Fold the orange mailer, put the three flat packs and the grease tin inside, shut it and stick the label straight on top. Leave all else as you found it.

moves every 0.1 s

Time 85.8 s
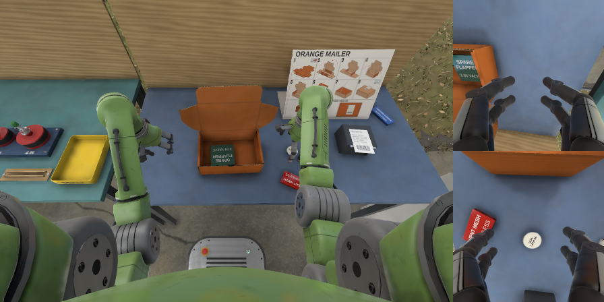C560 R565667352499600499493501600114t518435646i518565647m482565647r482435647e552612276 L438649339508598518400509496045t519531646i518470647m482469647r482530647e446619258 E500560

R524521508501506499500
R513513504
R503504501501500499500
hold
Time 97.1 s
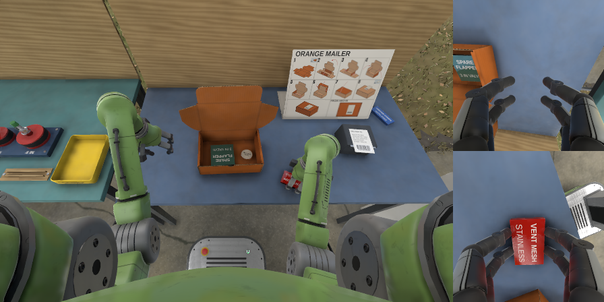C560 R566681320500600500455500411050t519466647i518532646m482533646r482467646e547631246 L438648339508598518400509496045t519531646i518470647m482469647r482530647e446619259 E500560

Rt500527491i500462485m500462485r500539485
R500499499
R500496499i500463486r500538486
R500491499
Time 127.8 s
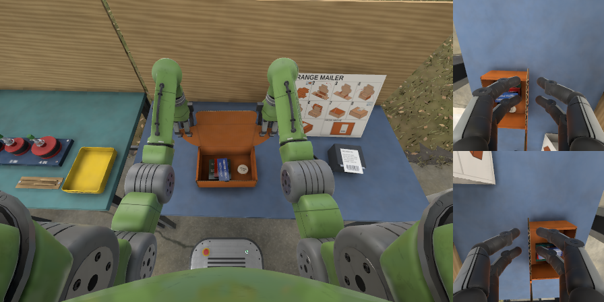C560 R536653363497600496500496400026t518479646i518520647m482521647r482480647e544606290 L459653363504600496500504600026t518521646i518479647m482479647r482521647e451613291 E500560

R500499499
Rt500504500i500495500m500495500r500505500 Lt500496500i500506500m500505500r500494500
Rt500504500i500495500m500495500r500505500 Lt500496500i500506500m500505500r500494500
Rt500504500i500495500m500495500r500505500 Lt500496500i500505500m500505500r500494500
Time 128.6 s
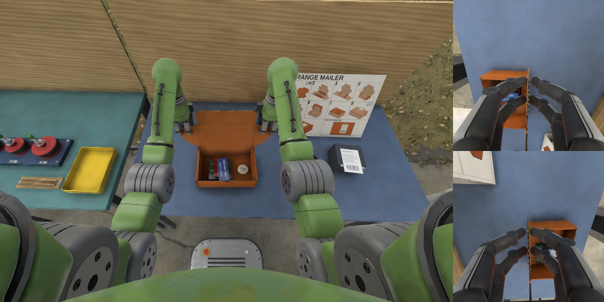C560 R536653363497600496500496400004t518489646i518509647m482509647r482491647e544606290 L459653363504600496500504600004t518511647i518491647m482490647r482508647e451613291 E500560

Rt500504501i500495500m500495500 Lt500494499i500501499m500506499r500499499
R500499496500507500500t500504500i500499499m500499499r500501499 L500499496500494500500t500494498i500509496m500508497r500490496
R499500492500519499500t500504498i500492496m500491496r500510496 L501499492500481501500t500486492i500523487m500521488r500476487
R498500489500528499500t500513492i500478488m500477488r500523487 L502499489500471501500t500478486i500534478m500532478r500465477
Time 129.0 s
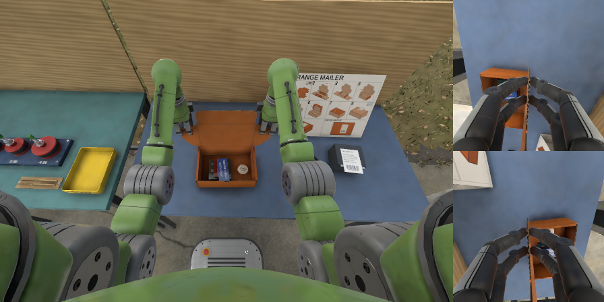C560 R536653362497600497487496401000t518492647i518507647m482509647r482493647e544605288 L459653362504600497487504599000t518508647i518494647m482492647r482506647e451613289 E500560

R496499487500531499500t500522486i500467479m500466478r500534478 L504499487500468501500t500476485i500535476m500535476r500464475
R495498487500532499500t500525485i500466477m500463475r500535475 L505498488500468501500i500533477r500466476
R493499488500532499500i500468478r500535476 L506498489500468501500
R492499489501532499500m500464476 L508499489501468501500
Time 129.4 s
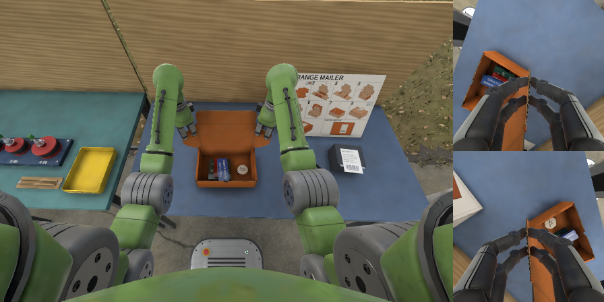C560 R535653358497600499444497417000t518492646i518505646m482507646r482494646e544604283 L460653357503600499443503582000t518507646i518495646m482493646r482505646e452612284 E500560

R491499490502532500500e498503488 L509500489501468500500
R490500490502532500500m500465476e498507489 L510499490502468500500
R489500490502532500500e497509490 L511500490502468500500
R489500490503532501500e497512489 L512500490503468499500e502494485
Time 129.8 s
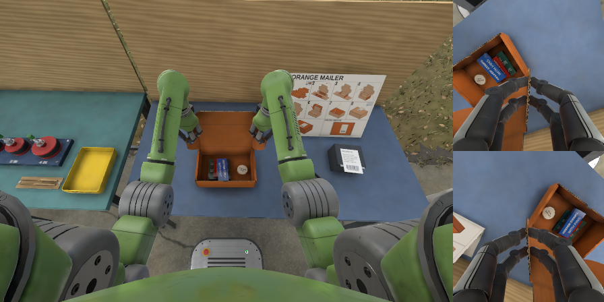C560 R531653354499600503412500452000t518492646i518505646m482507646r482494646e543606277 L464653353502600502412500547000t518507646i518495646m482493646r482505646e453611278 E500560

R488501490504532501500e498512487 L512500490504469499500
R488502488506530502500e499512481 L512502488506470498500
R489504486509529503500 L512503487509471498500
R490508481515524503500 L511507482515476497500
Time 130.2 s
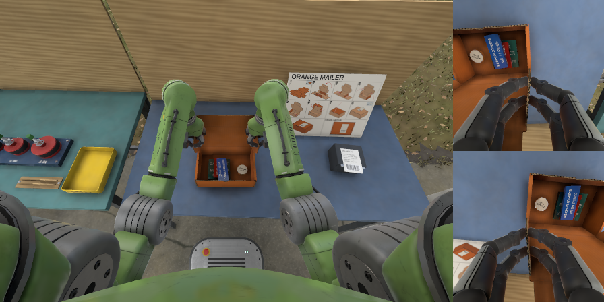C560 R527654349499599512400500496000t518492646i518505646m482507646r482494646e542611268 L468654349500599512400500504000t518507646i518495646m482493646r482505646e453612268 E500560

R492513475522516503500 L508513475522484497500
R495519470527508503500 L505519469527492497500
R498525469530502501500 L503524469530498499500
R500530472532499500500 L501528472532501501500
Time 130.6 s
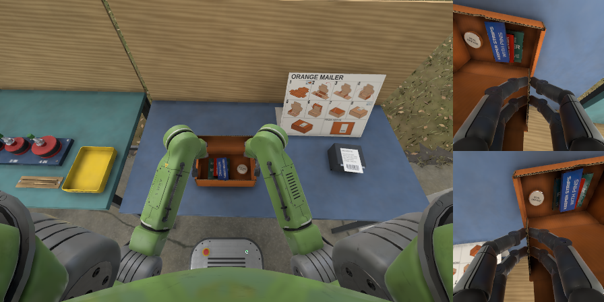C560 R525661340501588547401495511000t518492646i518505646m482506646r482494646e549622240 L470661340499588547401505489000t518507646i518495646m482493646r482506647e446623240 E500560

R501533476533497499500 L500531476532502502500
R502534480532497498500 L499531480532503502500
R503534484529498497500 L499531484530503503500
R501529488524497498500 L501526488524503502500
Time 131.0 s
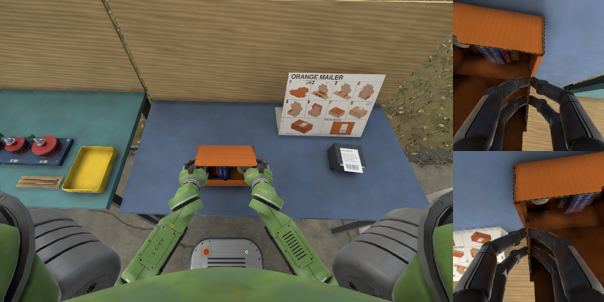C560 R526673333501559581400494506000t518492646i518505646m482507646r482495646e565626218 L469673332498559581400506494000t518507646i518495646m482492646r482505646e430626217 E500560

R499516493513497499500 L502514494513502500500
R498506497
L501500500501501500500
Re502513498 Le498511499
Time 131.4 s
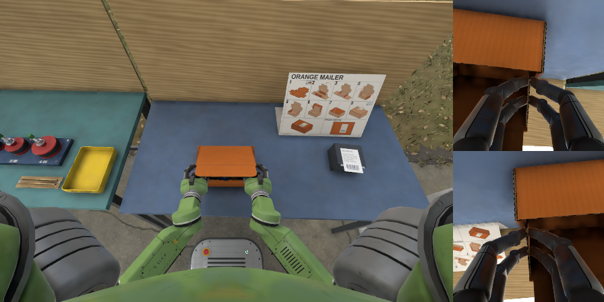C560 R526676331500549587400494503000t518492646i518505646m482507646r482494646e569627215 L469677330500549587400507496000t518507646i518495646m482493646r482505646e426627215 E500560

Le498511500
hold
Rt500524485i500469479 Le498508501
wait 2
Rt500515492i500480489m500477488r500523488 Lt500485493i500521489m500522488r500478488
Rt500503499i500496499m500496499r500504499 Lt500497499i500504499m500504499r500496499
Rt500499500i500501500m500501500r500499500 Lt500501500i500499500m500499500r500501500
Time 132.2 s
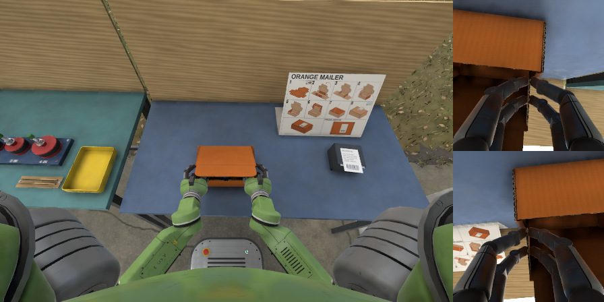C560 R526676331500549587400494503000t518491646i518506646m482508647r482493647e570630215 L469677330500549587400507496000t518508647i518494647m482492647r482507647e426628215 E500560

Rt500499500i500501500m500501500 Lt500501500i500499500m500499500
R500502500500500500500t500499499i500502499m500501499r500499499 Lt500501499i500499499m500498499r500501499
Rt500498499m500502499r500499499 Lt500501499i500498499m500498499r500501499
R500501500t500493499i500509500m500508499r500490499 Lt500507499i500491500m500493500r500508499
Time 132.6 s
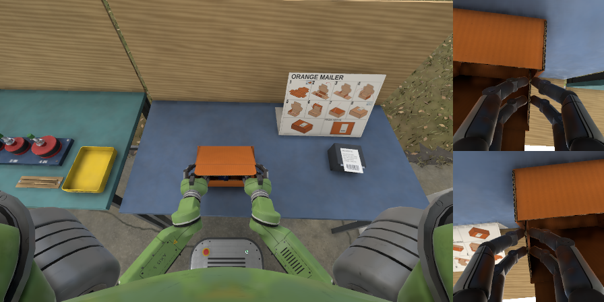C560 R526677331500549587400494503004t518488646i518508646m482510646r482491647e570630215 L470676330500549587400506497004t518511646i518492646m482490646r482510647e426628215 E500560

Rt500486500i500515501m500514500r500483499 Lt500514500i500486501m500487501r500515499
Rt500482501i500519501m500517501r500481500 Lt500521499i500482501m500483501r500519499
Rt500482501i500519501m500518501r500482501 Lt500513500r500513500
Rt500484500i500519500m500518500r500483500 Lt500504500r500506500
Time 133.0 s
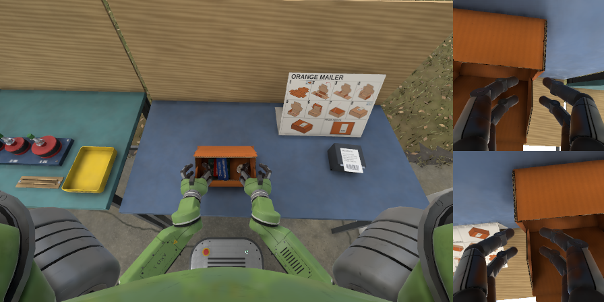C560 R526677331500549587400494503046t518467647i518529647m482529647r482470647e570630215 L470676330500549587400506497041t518531646i518474647m482474647r482528646e426628215 E500560

Rt500484500i500519500m500518500r500483500 Lt500498501
Rt500483500i500519500m500518500r500482500
Rt500483500i500519500m500519500r500482500
Rt500482500i500518500m500519500r500482500
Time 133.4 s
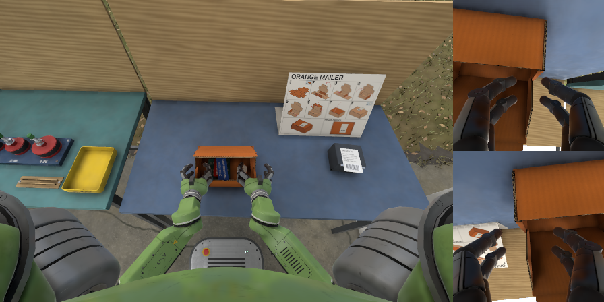C560 R526677331500549587400494503091t518445647i518552647m482552647r482448647e570630215 L470676330500549587400506497040t518528647i518472647m482472647r482528646e426628215 E500560

Rt501485500i500518499m500518499r500482499
Rt501485500i500518499m500518499r500482499
Rt500492501i500513500m500513500r500487500
Rt500495500i500507500m500507500
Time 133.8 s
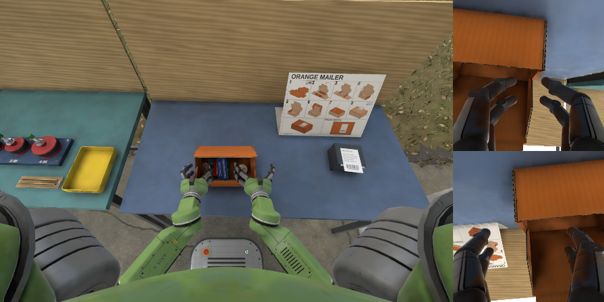C560 R526677331500549587400494503126t518428647i518573647m482574647r482427646e570630215 L470676330500549587400506497040t518528647i518472647m482472647r482528646e426628215 E500560

Rt500496499i500502500
Rt500498499
hold
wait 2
L500499499
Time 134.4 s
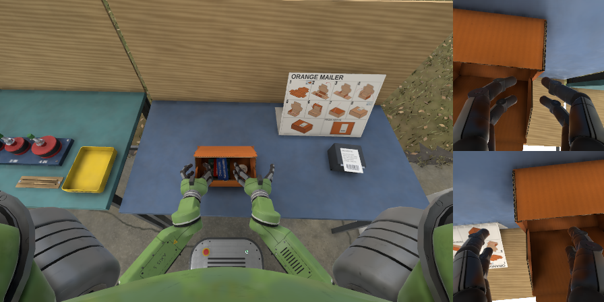C560 R526677331500549587400494503126t519426646i518574647m482574647r482426647e570630215 L470676330500549587400506497040t518528647i518472647m482472647r482528646e426628215 E500560

R500499499 Le497503500
hold
hold
R500495494 L500495493
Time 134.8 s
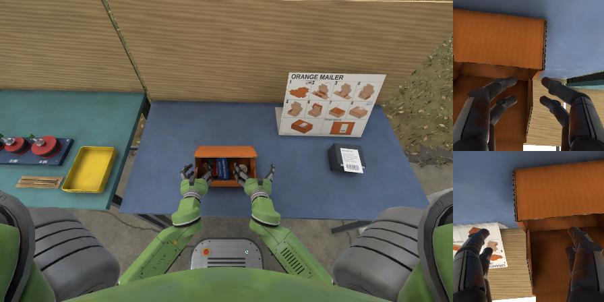C560 R526676330500549587400494503126t519426646i518574647m482574647r482426647e570630215 L470676330500549587400506497040t518528647i518472647m482472647r482528646e425629215 E500560

R501483478498500500500 L499483478498500500500
R508475472496501500500e527488489 L492477473495498501500
R524477483493504499500 L475484486491495502500
R538483498490507498500 L461493504488493503500
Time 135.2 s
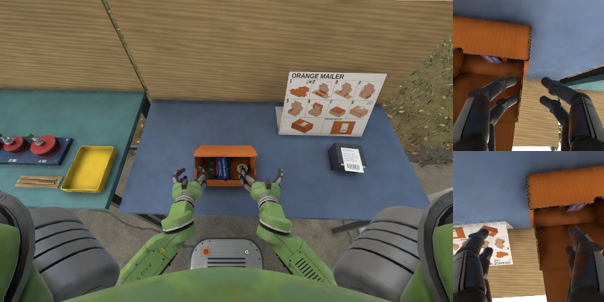C560 R533667322503556583400495507126t519426646i518574647m482574647r482426647e576625209 L462668322495557582400504492040t518528647i518472647m482472647r482528646e420622210 E500560

R546485506489509499500 L454497514487492503500
R543484509489510501500 L458499522485488498500
R532480511488514506500 L469500533483481489500
R518475513486518513500 L479501542482476480500
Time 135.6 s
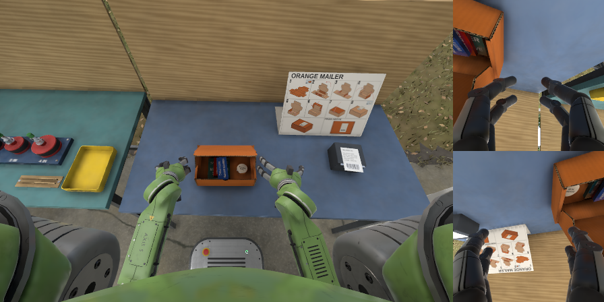C560 R548659325513570571404492526126t518426646i518574647m482574647r482426647e556623205 L446669334486575565405509469040t518528647i518472647m482472647r482528646e442625214 E500560

R504471514485522519500 L486501547482472475500
R495468514485526523500 L490501548482470473500
R492466513485528525500 L495501545484468474500
R490465512486527524500 L500502540486466475500
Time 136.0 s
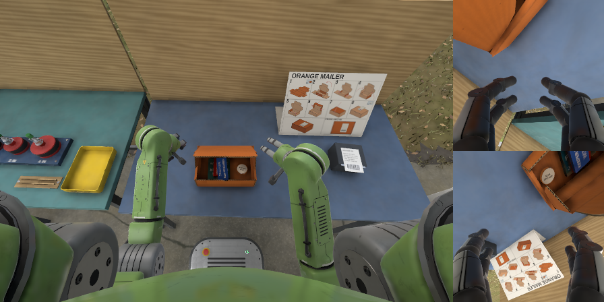C560 R547646329508586550427471562126t518426646i518574647m482574647r482426647e550623225 L443670352495592540438528427040t518528647i518472647m482472647r482528646e448626247 E500560

R485468510487525521500 L505503536487464476500
R477474507489523518500 L508504534489462478500
R466482503492521513500 L509505533490461478500
R457488500494518509500 L511507532489462478500
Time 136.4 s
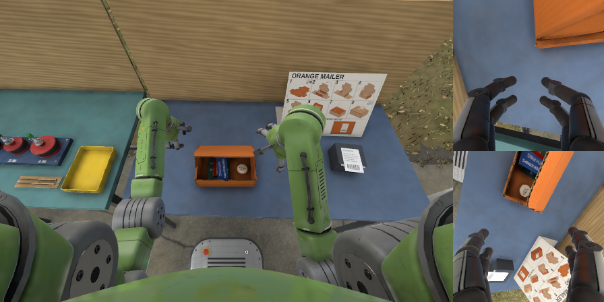C560 R535637332502593536459468586126t518426646i518574647m482574647r482426647e548614241 L447673367510597524496525403040t518528647i518472647m482472647r482528646e447619272 E500560

R451491499495516507500e500490510 L515507529489462479500e495516545
R449492499495516507500 L522508522487462480500
R448492499495516506500 L534511514484460480500
R449493499495515506500 L543512506482462481500
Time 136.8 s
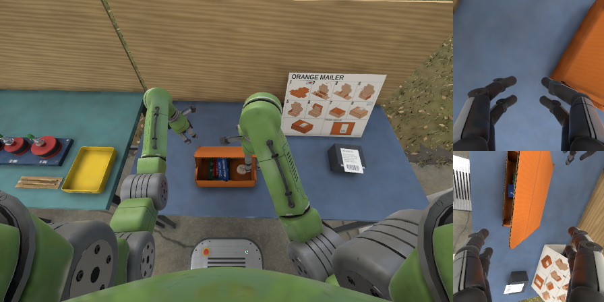C560 R513635331501596529483472595126t518426646i518574647m482574647r482426647e545610251 L459677375527595513552497415040t518528647i518472647m482472647r482528646e446621288 E500560

R449493499496515506500 L548512500481464482500
R458493498497513505500 L550511497480464483500
R477495498498508503500 L551512496479464483500
L551513496480464482500
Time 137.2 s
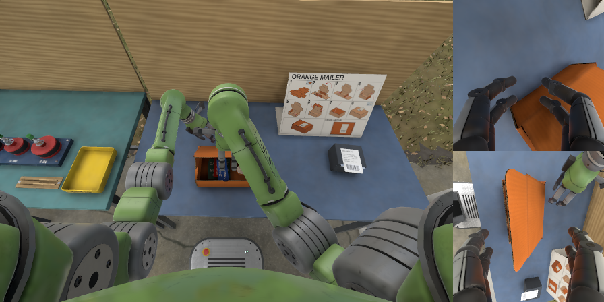C560 R499633331501597524500476597126t518426646i518574647m482574647r482426647e538608259 L481682374546589504582459459040t518528647i518472647m482472647r482528646e450617295 E500560

L551513496480464482500
Re497514505 L544511496483469485500e505500500
L524506496491483492500
L507503497
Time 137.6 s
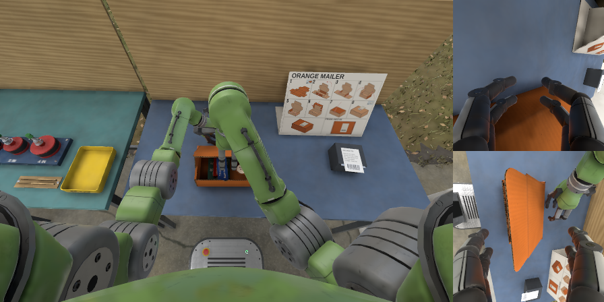C560 R499632331500597524500476597126t518426646i518574647m482574647r482426647e536610261 L495684373558581506581442498040t518528647i518472647m482472647r482528646e452615295 E500560

L500500499500499499500
hold
hold
R499515501491500500500 L499505493501501500500e499509495
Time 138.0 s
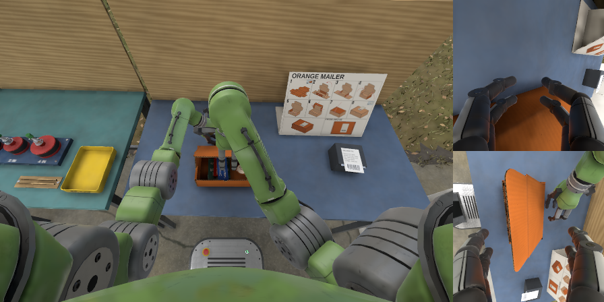C560 R499632331500597523499477597126t518426646i518574647m482574647r482426647e537610261 L495685373559580506581441498040t518528647i518472647m482472647r482528646e452616295 E500560

R498530504481500500500 L498510488e499512490
R497536506477500500500 L498509489500501500500e499510492
R497535506479501501500 L499504494e499504496
R499528507486501501500 L499502496e500502499
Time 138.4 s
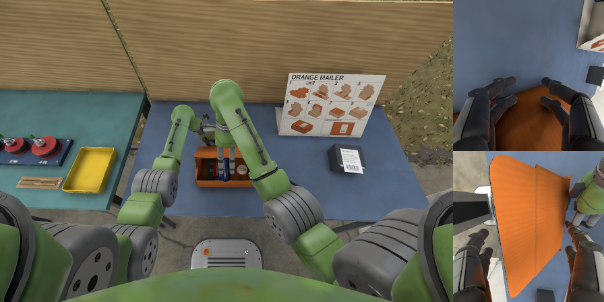C560 R498649333500600491500509600126t518426646i518574647m482574647r482426647e533606271 L495690369559581505581441497040t518528647i518472647m482472647r482528646e452621291 E500560

R500519507493500500500 Le500500500
R501515501
R501514495
R501515491502500501500
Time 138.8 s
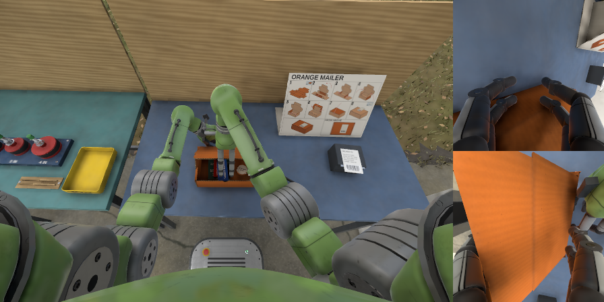C560 R498656334500599488500512599126t518426646i518574647m482574647r482425646e532608274 L494690369559580505581441497040t518528647i518472647m482472647r482528646e452621291 E500560

R500517489504500501500 L501499499
R501522489506500500500
R501523490507500500500t500501501
R500521496510501500500
